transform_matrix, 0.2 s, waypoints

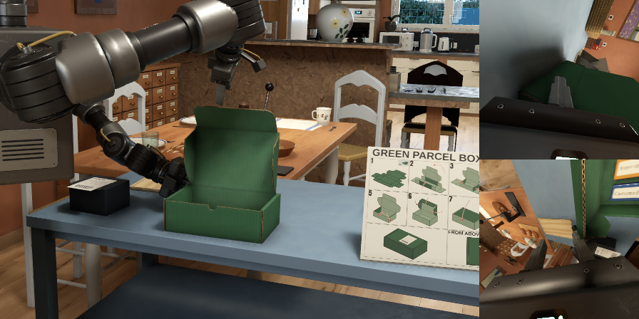R 565 166 1127, 15 57 -80, -57 -62 -55, 50. L 533 194 849, 66 -65 -38, 27 -26 93, 0. Base. Camera -59 -1321 1314, 40 89 -22, 91 -41 2
right matrix: 0.809 -0.568 0.151 0.565 -0.539 -0.616 0.574 0.166 -0.233 -0.546 -0.805 1.127; gripper: 0.050
left matrix: 0.698 0.272 0.662 0.533 0.716 -0.260 -0.648 0.194 -0.004 0.927 -0.376 0.849; gripper: 0.000
base: 0.000 0.000 0.000

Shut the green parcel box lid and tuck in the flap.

right matrix: 0.801 -0.574 0.172 0.534 -0.553 -0.599 0.579 0.131 -0.229 -0.559 -0.797 1.087
left matrix: 0.698 0.274 0.662 0.534 0.716 -0.265 -0.646 0.194 -0.002 0.925 -0.381 0.849
base: 0.001 0.000 0.000
